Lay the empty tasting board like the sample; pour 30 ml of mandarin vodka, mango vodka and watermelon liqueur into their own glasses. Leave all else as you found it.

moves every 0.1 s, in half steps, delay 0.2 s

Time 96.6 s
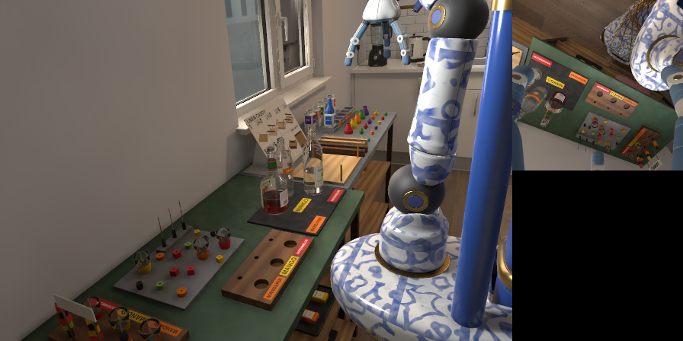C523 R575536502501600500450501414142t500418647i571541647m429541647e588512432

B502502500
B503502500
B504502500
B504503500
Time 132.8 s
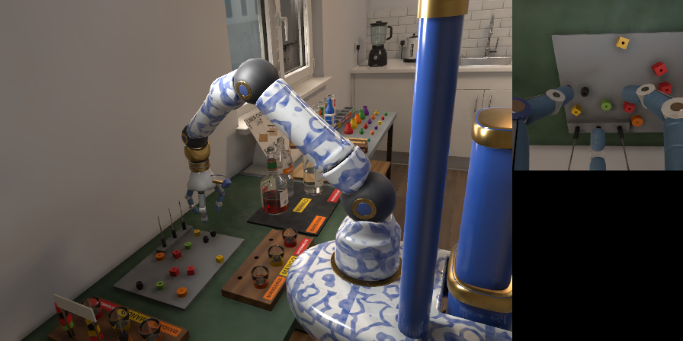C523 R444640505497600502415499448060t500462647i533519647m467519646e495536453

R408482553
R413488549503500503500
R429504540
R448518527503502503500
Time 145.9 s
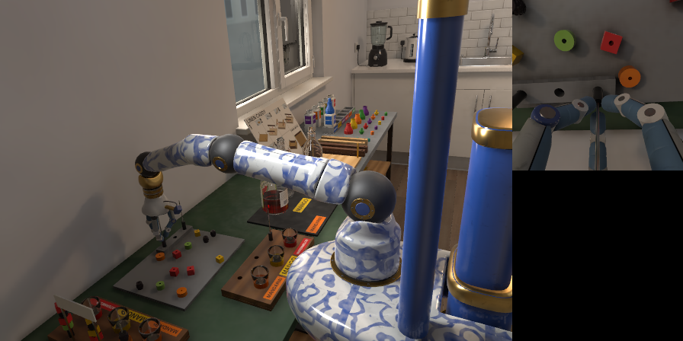C523 R407661509496600502413497451007t500490647i512506647m490506647e475579465

R500496500i495497499m505497499
R500474500t500503498i497498498m504498497
R508454497t500506496i493496495m507496495
R538456489t500508495i491495494m509495494e514416472
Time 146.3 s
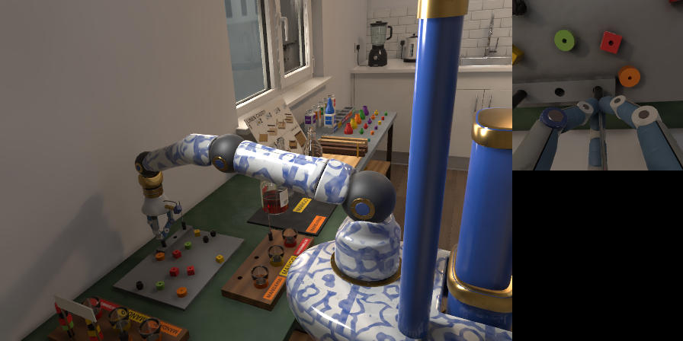C523 R407660509496600502413498451000t500494648i509505648m493504648e475579465

R572468477t500507496
R591480468499500498500t500506497
R594492467
R594498467499498496500
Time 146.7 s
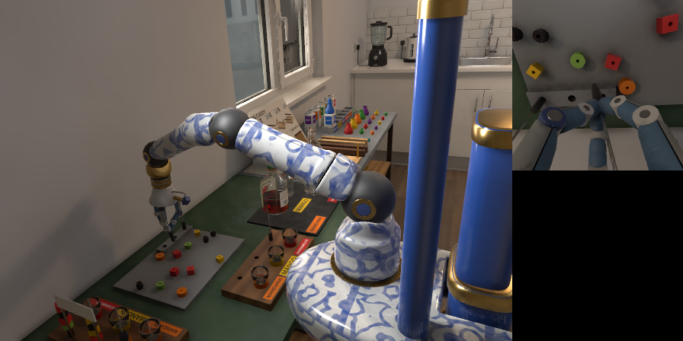C523 R417651506496600502413497451000t500496646i508505647m494504647e479562460

R594498467
R593498468
R593500468497500497500
R593500468
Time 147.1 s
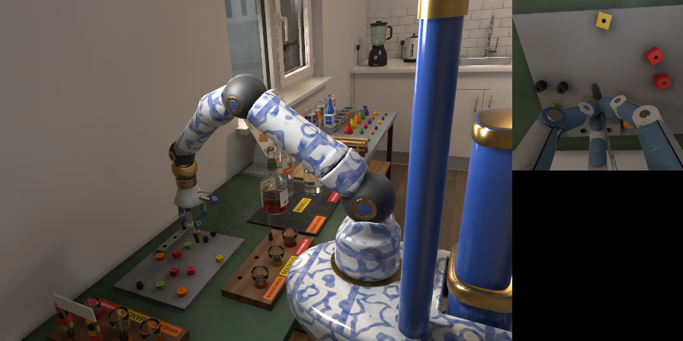C523 R438651499496600502414498450000t500496646i508505647m494504647e489543454

R594498467499498496500e541456479
R592498466499498496500
R592500466
R593500470499500496500
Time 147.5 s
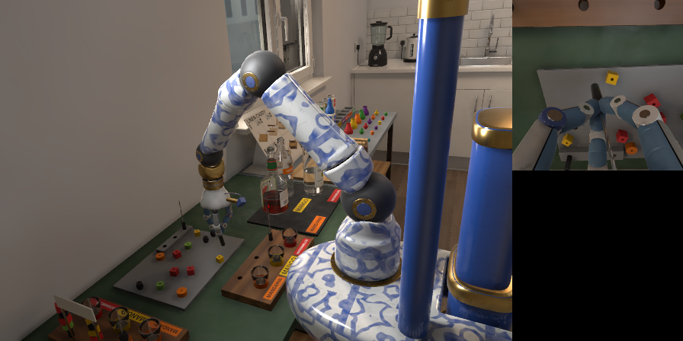C523 R459650492497600501414498449000t500496646i508505647m494504647e500531450

R589500469
R566510477497500497500
R540520486497498497500
R518516496t500505497i490495494m509496494
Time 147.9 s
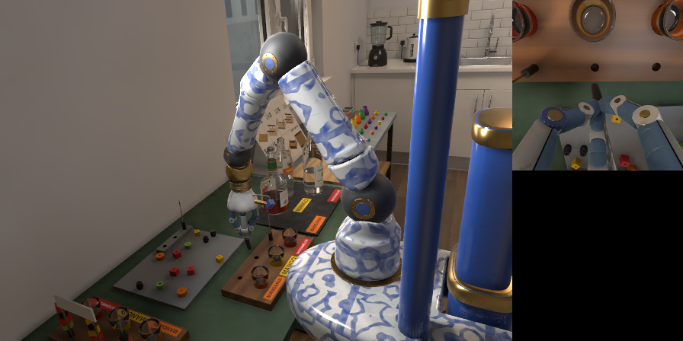C523 R479651485498600501414499449000t500496646i508505647m494504647e510523447

hold
hold
hold
R503506503490500514500i490496495m509497496
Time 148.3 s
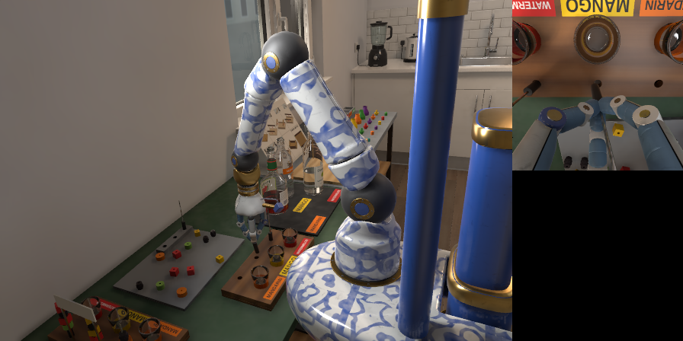C523 R482653484500600500415500448000t500495646i508505646m494504646e511523449

R508512506483500525500
R509512507488500519500
R503510501
R497510499
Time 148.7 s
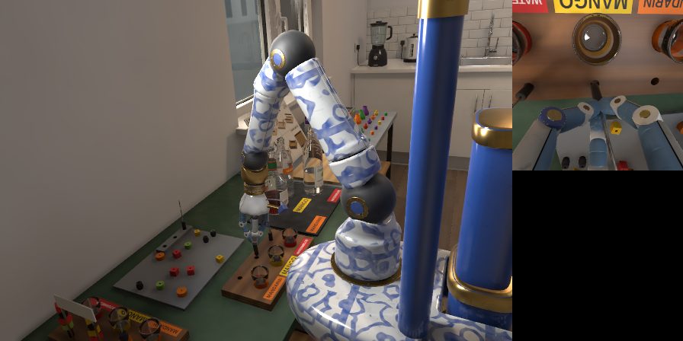C523 R483655485489599492415487449000t500495646i508505647m494504647e516523455

R500512500
R500514500501500502500
R500514500
R500514500
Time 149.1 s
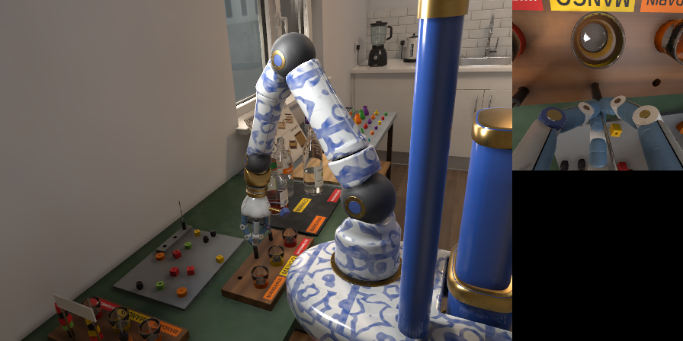C523 R483658485487599491416485448000t500495646i508505647m494504647e516524458

R500516500
hold
R500502500
hold
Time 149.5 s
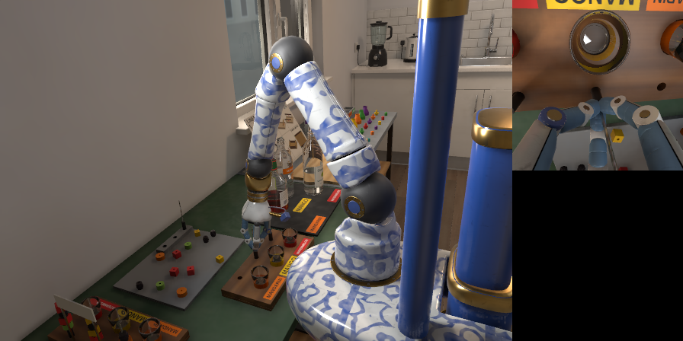C523 R483661485487599491416484448000t500495646i508505647m494504647e515526461

hold
Rt500503499i492496496m507497496
Rt500501500i497499499m503499499
Rt500499500i501500500m499500500
Rt500499500i501501500m499501500
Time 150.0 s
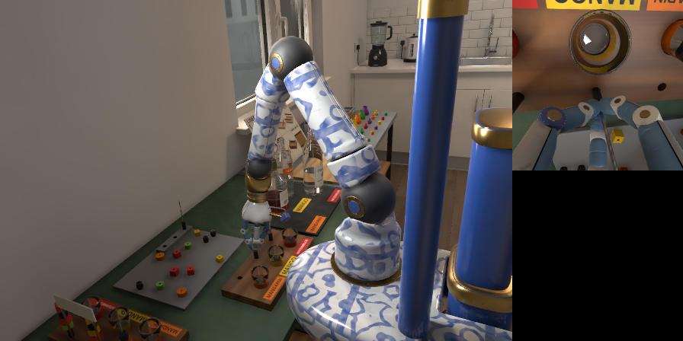C523 R483661485487599491416484448000t500495646i508505647m494504647e515526461

Rt500498500i502501500m498501500
Rt500497500m498501500
Rt500492500i505503500m495503500
Rt500487500i509505500m491505500
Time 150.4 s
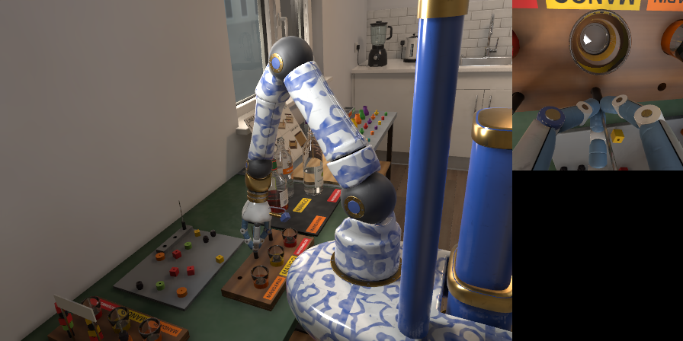C523 R483661485487599491416484448003t500494646i510506647m492505647e515526461

Ri507504500
Ri503502500m494503500
hold
hold
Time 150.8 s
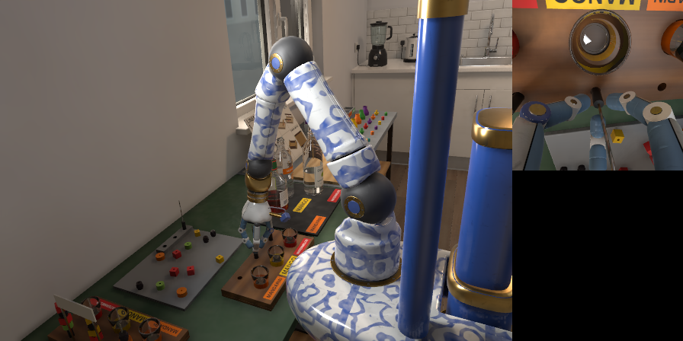C523 R483661485487599491416484448022t500481646i517510647m484509647e515526461

R500498500
R500496500
R500490500
R500470500
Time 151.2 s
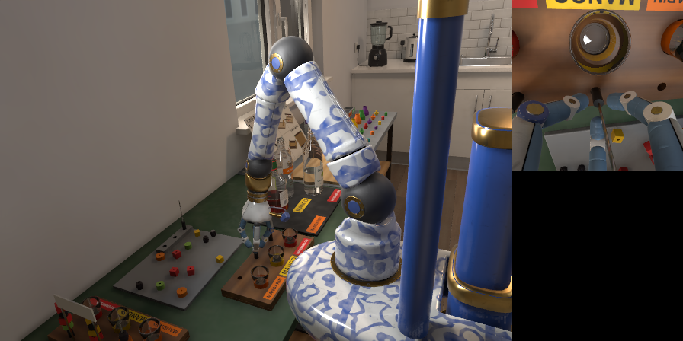C523 R483661485487599491416484449024t500480646i517510647m483510647e515526461

R500448500
R502424499
R497410503
R479422518
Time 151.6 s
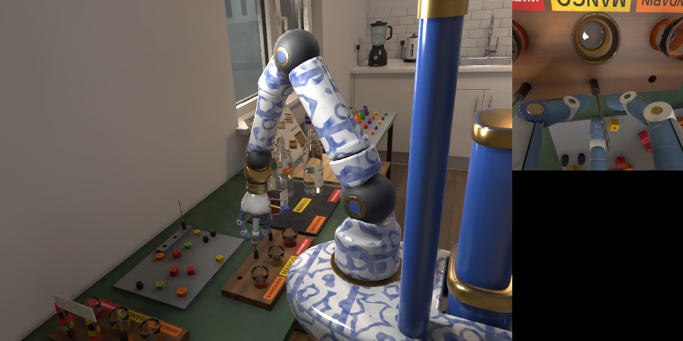C523 R483652485487599492416484448024t500480646i517510647m483510647e518523457

R456444537501500497500
R436472552503500497500e462516507
R425490558506502498500e446528521
R420498562506502498500
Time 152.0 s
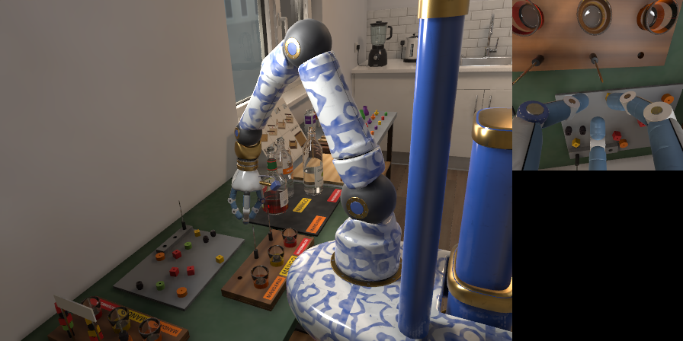C523 R476637490488599493416486448024t500480646i517510647m482510647e523518449

R421500564506500500500
R421502564508500499500
R422502563508500499500
R421502564506500500500
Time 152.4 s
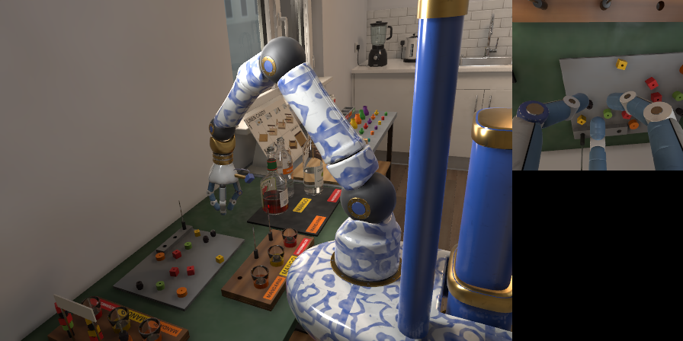C523 R459637504489599496415489448024t500480646i517510647m482510647e511526455

R421502564506500500500
R421502564508500499500
R420502562508502499500
R421502564506502500500
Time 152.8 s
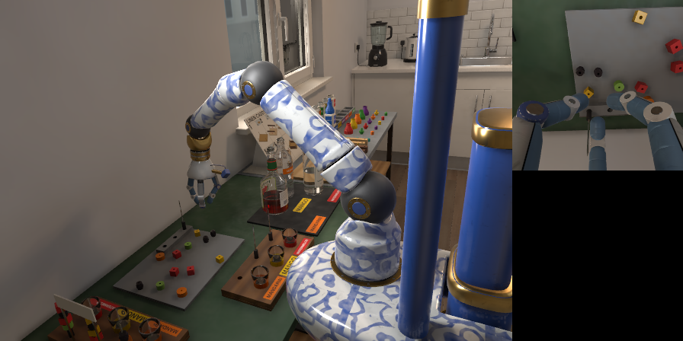C523 R441637518491600501415493448024t500480646i517510647m482510647e499538462

R424502560506500500500
R434502553
R448502539505500502500
R472504523
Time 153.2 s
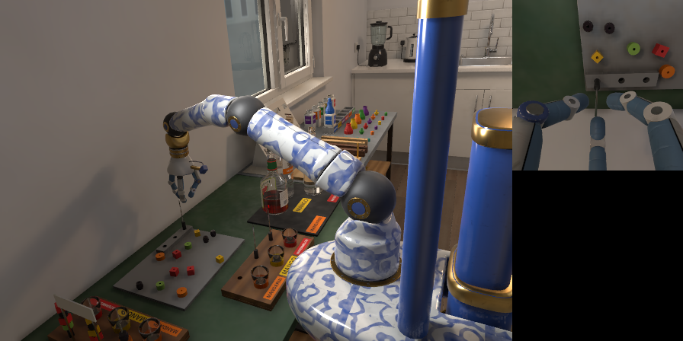C523 R424637531493600505414496448024t500480646i517510647m482510647e488558471

hold
hold
R501498502
hold
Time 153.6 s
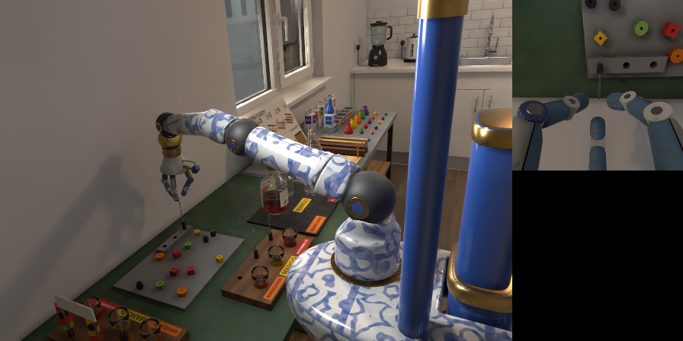C523 R419637534492599507414497449024t500480646i517510647m482510647e485573477

R500504500
R499524498
R497546497
R497566499
R499578498
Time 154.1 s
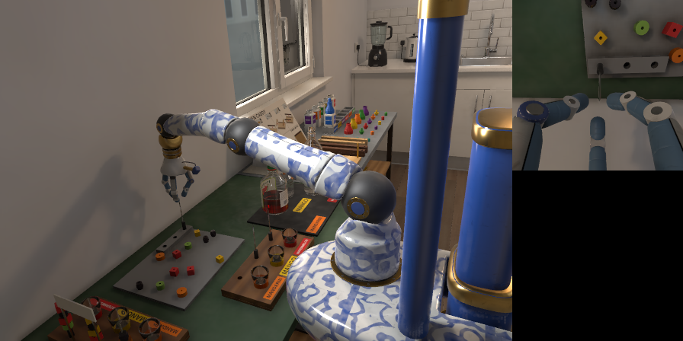C523 R419640535492599507414496449024t500480646i517510647m482510647e485573476

R499572498
R500554500
R500538500
R500524500
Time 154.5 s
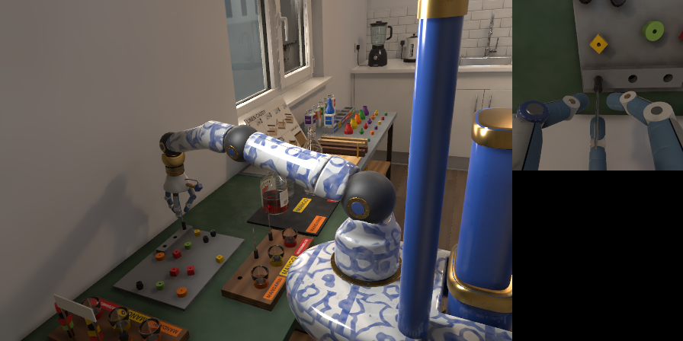C523 R418655534492599506414496449024t500480646i517510647m482510647e483578477

R500512500
hold
hold
hold
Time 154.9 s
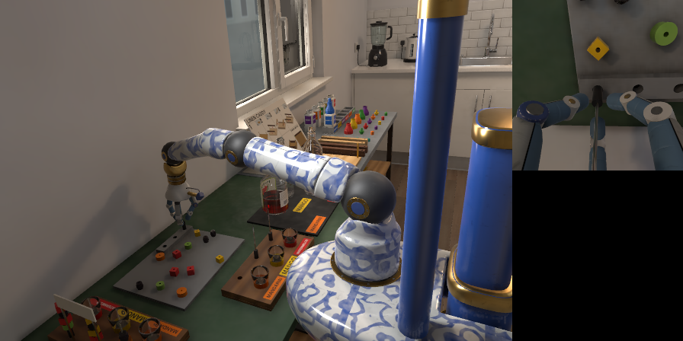C523 R418661534492599506414496449024t500480646i517510647m482510647e483581477

hold
Rt500505500i495497499m505497499
hold
Rt500505500i495497500m505497500
Rt500505500i496497500m504498500
Rt500505500i496498500m504498500
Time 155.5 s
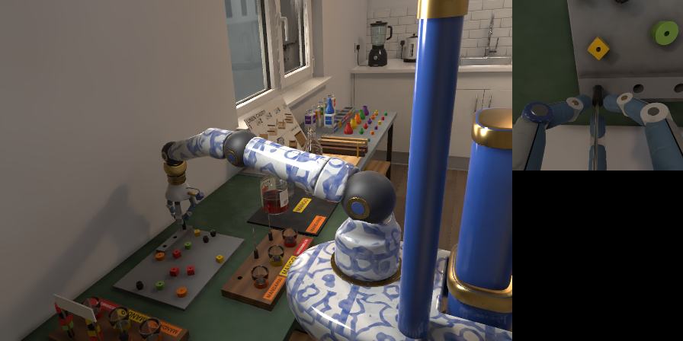C523 R418661534492599507414496449015t500484646i513508646m486508646e483581477

Rt500505500i496497500m504497500
Rt500505500i496497500m504497500
Rt500505500i496497500m504497500
Rt500500499i495497500m505497500
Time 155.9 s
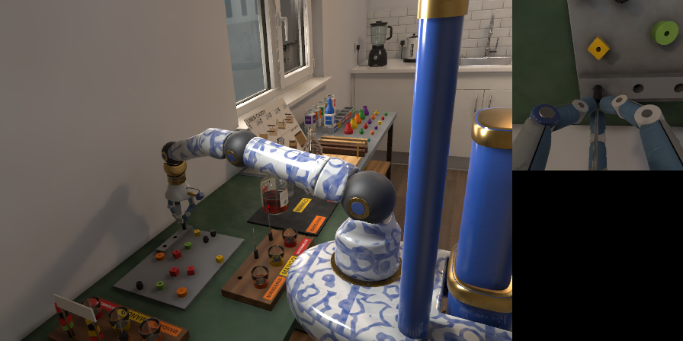C523 R418661534492599507414496449005t500490647i509506647m491505647e483581477

Rt500502499i498498499m502499499
Rt500506497i494496496m505497496
Rt500509496i492495494m507496495
R502488499
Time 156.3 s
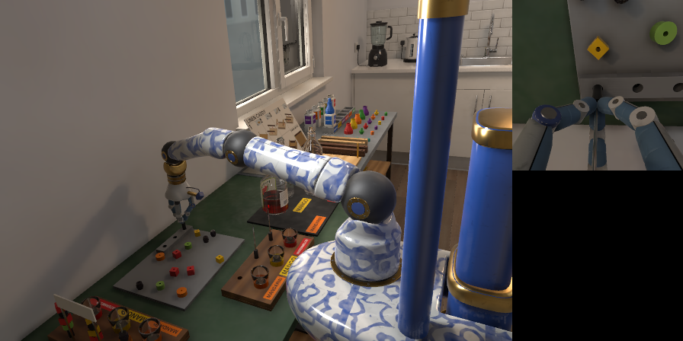C523 R418661534492599507414496449001t500490647i507504647m493503647e483581477

R503460497
R514450480
R536462451499500498500t500506497e505396454
R553478427499500496500t500504498i494495496m504498498
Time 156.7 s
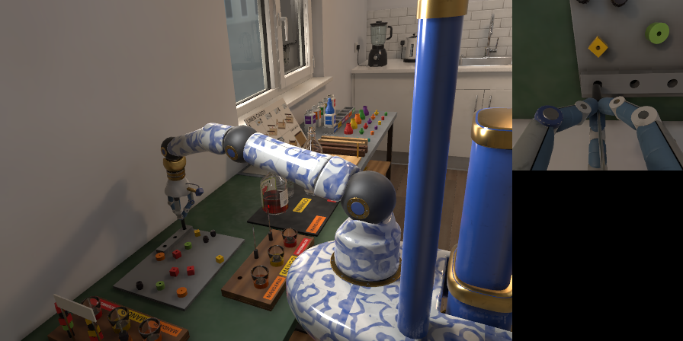C523 R419656533492599507414496449000t500493646i507505647m494503646e483577477

R562488415497500497500t500505497i493495495m505497497
R565494412497500497500i492494495
R564498410496500495500t500506497m506496496
R561498409496500495500
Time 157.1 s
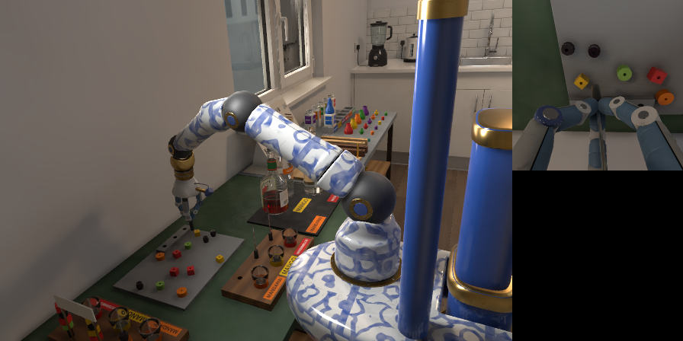C523 R431651517493600506414497448000t500492646i507505647m494503646e487554465

R561498409496500495500
R562498411496500495500
R561498409494500496500
R562498411
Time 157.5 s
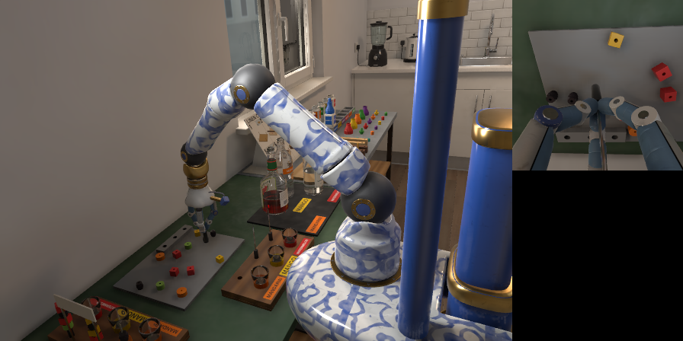C523 R445651497495600504415498448000t500492646i507505647m494503646e494538454

R562498411496500495500e532460453
R561498409496500495500
R561498409496500495500
R555504421496500495500
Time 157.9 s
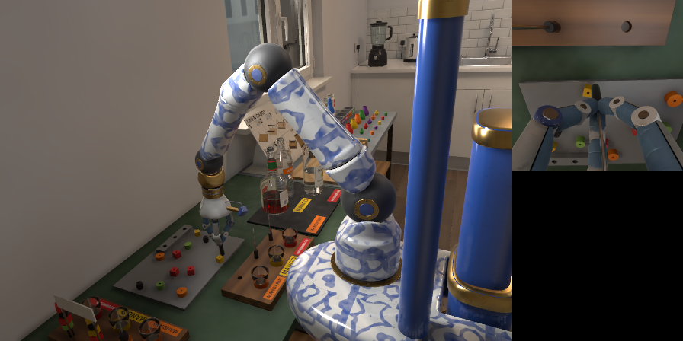C523 R459650478497600502415499448000t500492646i507505647m494503646e502527444

R539514442
R522518467497500497500t500505498i493494495m504497498
R508510487t500504498i494495496m503498498
hold
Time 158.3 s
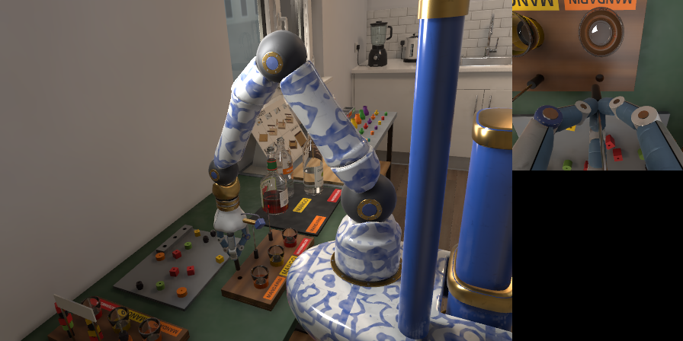C523 R470652463499600501415500448000t500492646i507505647m494503646e509522437

hold
hold
R501510504492500503500
R502518506489500504500
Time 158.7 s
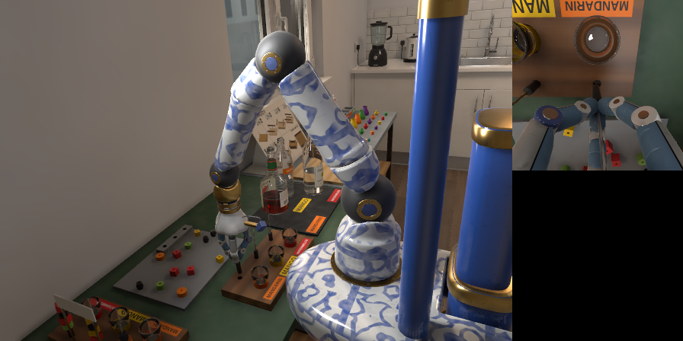C523 R471653462500600500415500448000t500492646i507505647m494503646e508522437

R501516504493500505500
R500510500
R500510500
R501512502
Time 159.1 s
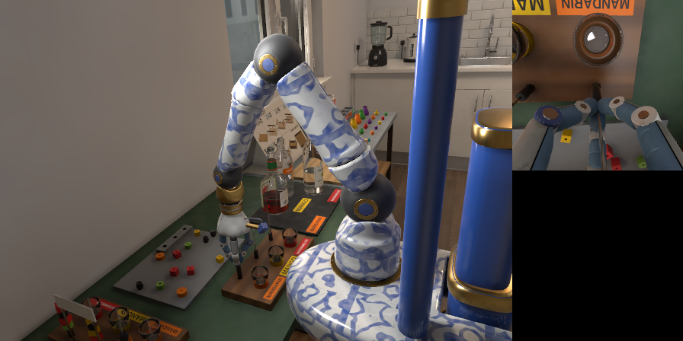C523 R471656462497600495415495448000t500492646i507504647m494503646e508523442

R500512500
R500514500
R500516500
R500516500
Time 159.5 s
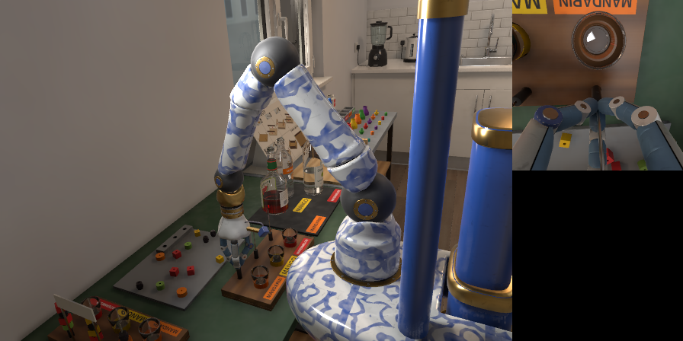C523 R471659462497600495415495448000t500492646i507504647m494504646e506525443

R502510499
hold
Ri493494495m504497498
Rt500505498i492493495
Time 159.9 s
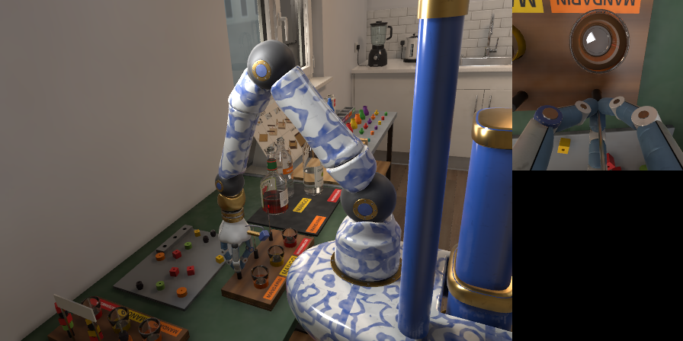C523 R471661462497600495415495448000t500493646i507505647m494504646e504526445

Rt500504498i494495496
Rt500501499i498498498m501499499
Rt500499500i501500500m499500500
Rt500498500i501501500m499501500
Rt500498500i502501500m498501500
R498500501t500497500i503501500m497502500
Rt500494500i506503500m494504500
Rt500486500i510505500m490506500
Rt500482500i512507500m487507500
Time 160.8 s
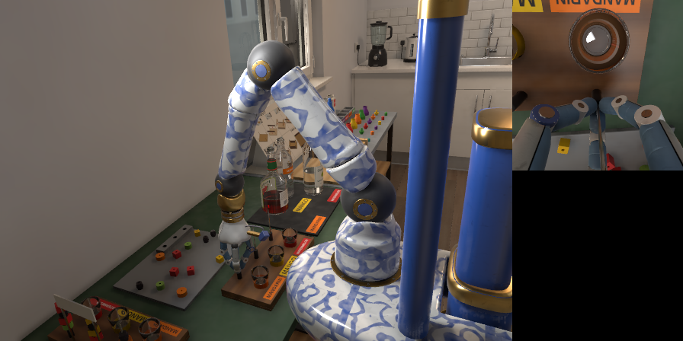C523 R471661462497600495415495448005t500490646i510506646m491505646e504526445

Rt500489501m490506501
hold
hold
Rt500501500
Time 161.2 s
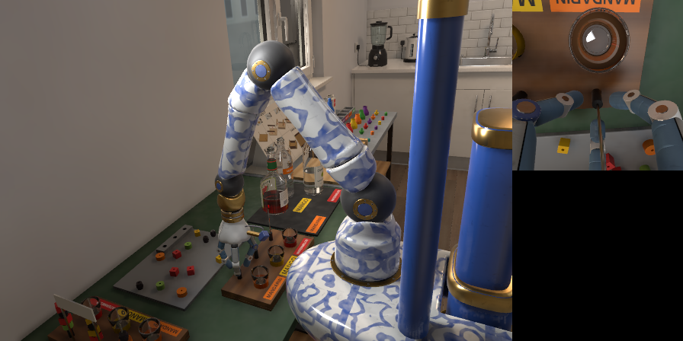C523 R471661462497600495415495448034t500473646i521512646m479512646e504526445

R500498500
R502490499
R502470499
R500446500
R500422500
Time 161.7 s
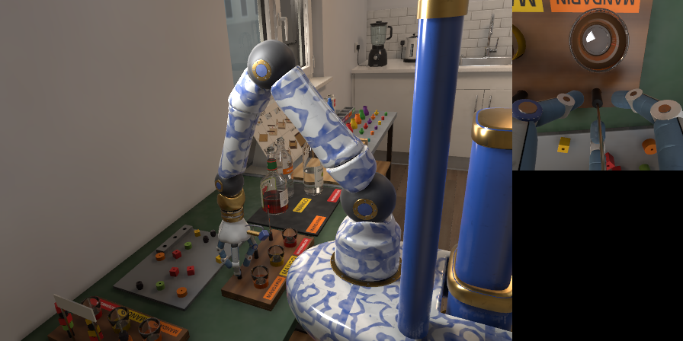C523 R471660462497600495415495448036t500474647i522513646m478513647e505526444

R497408503
R483422519499498498500
R465450540499496498500
R446488559501492497500
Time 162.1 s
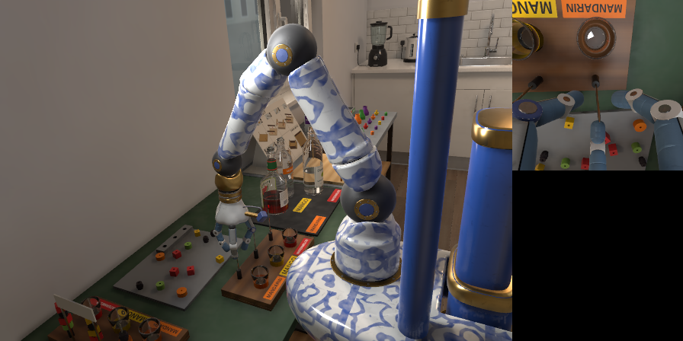C523 R471644462497600495415495448036t500474647i522513646m478513647e516519438

R437520569502490499500e432538530
R435534569502488499500
R437538569504488501500
R438540570504490501500
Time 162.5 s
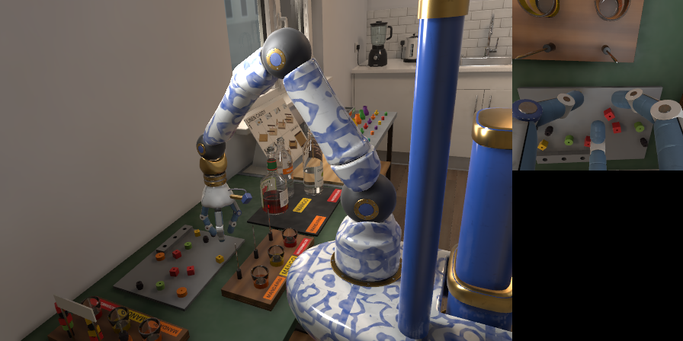C523 R460640474498600495418496444036t500474647i522513646m478513647e509522442

R435540569504490501500
R435540569504488501500
R438540570504488501500
R437540569503488501500
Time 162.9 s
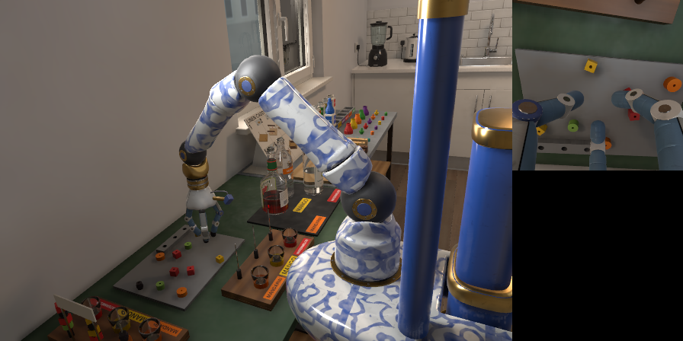C523 R445649489500600497423498437036t500474647i522513646m478513647e495535451

R437540569503490501500
R446534559504492501500
R458528544504492501500
R476516523
